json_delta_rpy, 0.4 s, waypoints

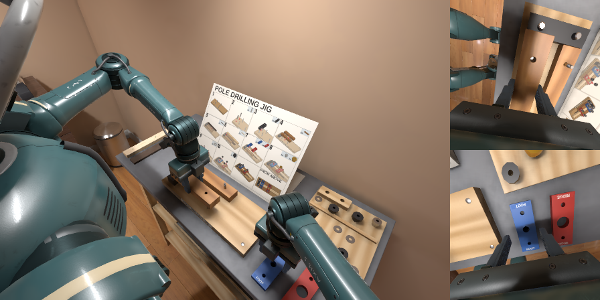R 362 -258 54, 0 0 -100, -2 -100 0, 59. L 356 45 94, 0 0 -100, 100 1 0, 40. Base. Camera 120 -338 618, 53 53 -66, 70 -72 -2

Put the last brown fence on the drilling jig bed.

{"left": {"position": {"x": -0.4, "y": -0.8, "z": -3.8}, "rotation": {"roll": 0.4, "pitch": 0.4, "yaw": 0.0}, "grip": 0.28}}
